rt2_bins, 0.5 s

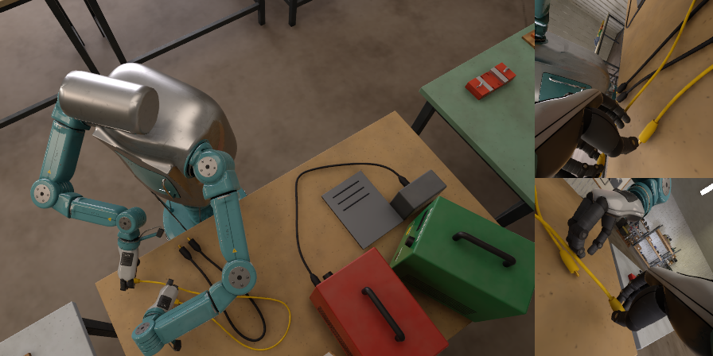R 440 106 64, 30 -6 -95, 88 40 25, 12, tips 15 33 124, 22 61 125, 4 60 125. L 433 235 61, 1 -34 -94, 98 17 -5, 28, tips 15 -26 124, 21 -69 126, 4 -69 125. Base. Camera 417 608 1334, -36 -21 -91, -48 88 -1

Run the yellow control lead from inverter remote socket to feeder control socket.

0 128 128 128 128 128 128 255 128 128 128 128 128 128 128 128 128 126 132 97 128 128 130 180 128 128 128 128 128 128 128 128 128 128 128 128
